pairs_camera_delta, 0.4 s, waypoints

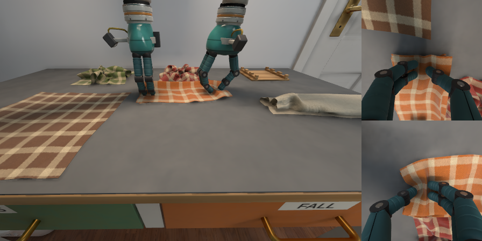R 103 -100 381, -5 82 57, -98 6 -17, 19, tips 0 -18 143, 12 19 145, -12 19 145. L -91 -92 367, 0 83 56, -6 -56 83, 14, tips 0 16 145, 12 -15 146, -12 -15 147. Base. Head 0 35. Camera 330, 0 -82 -57

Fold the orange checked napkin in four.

R: position x=-4 y=+1 z=+0 grip=+12 thumb thumb_x=+0 thumb_y=-8 thumb_z=+3 index index_x=+0 index_y=+4 index_z=+1 middle middle_x=+0 middle_y=+4 middle_z=+1 | L: position x=+0 y=+1 z=+0 grip=+2 thumb thumb_x=+0 thumb_y=+0 thumb_z=+0 index index_x=+0 index_y=-3 index_z=+1 middle middle_x=+0 middle_y=+0 middle_z=+0 | base forward=+0 left=+0 turn_left=+0.0
